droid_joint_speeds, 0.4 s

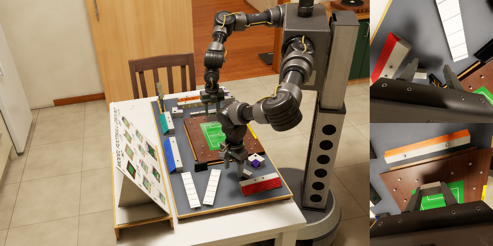R joints 93 -20 -114 77 -67 8 73, 439 117 102, 0 0 -100, -90 -43 0, 45. L joints 105 86 -134 126 -65 -15 0, 283 501 79, 0 0 -100, 81 -59 0, 62. Torso joints 737. Base. Camera 147 1646 1090, 23 -80 -56, -97 -24 -6

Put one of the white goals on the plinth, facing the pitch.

[-0.08, -0.11, -0.01, -0.05, -0.01, -0.06, 0.08, 0.68, 0.00, 0.00, 0.00, 0.00, 0.00, 0.00, 0.00, 0.44, 0.000, 0.000, 0.000, 0.000]
